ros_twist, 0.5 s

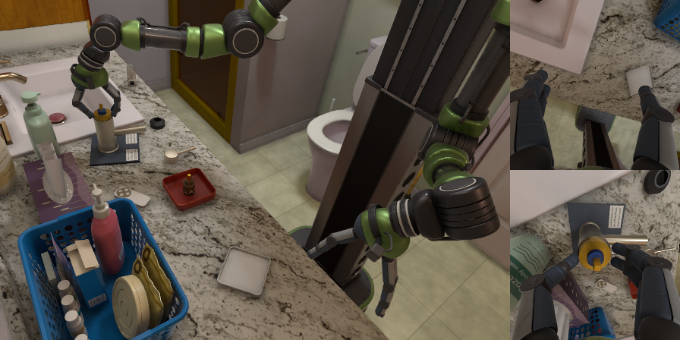R 634 -489 146, -10 3 -99, -95 28 11, 45, tips 0 -31 144, 12 32 146, -12 30 146. L 479 299 215, 34 0 -94, 24 -97 9, 126, tips 0 75 145, 12 -74 147, -12 -74 147. Base. Camera 885 431 776, -52 -53 -67, -78 61 13

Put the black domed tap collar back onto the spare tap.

right_twist: {linear: {x: -0.055, y: -0.014, z: 0.114}, angular: {x: 0.01, y: -0.03, z: 0.34}}
right_gripper: {position: 0.073}
right_thumb: {thumb_x: 0.000, thumb_y: -0.022, thumb_z: 0.003}
right_index: {index_x: 0.000, index_y: 0.017, index_z: 0.000}
right_middle: {middle_x: 0.000, middle_y: 0.020, middle_z: 0.000}
left_twist: {linear: {x: 0.000, y: 0.000, z: 0.000}, angular: {x: 0.00, y: 0.00, z: 0.00}}
left_gripper: {position: 0.126}
left_thumb: {thumb_x: 0.000, thumb_y: 0.000, thumb_z: 0.000}
left_index: {index_x: 0.000, index_y: 0.000, index_z: 0.000}
left_middle: {middle_x: 0.000, middle_y: 0.000, middle_z: 0.000}
cmd_vel: {linear: {x: 0.000, y: 0.000}, angular: {z: 0.000}}
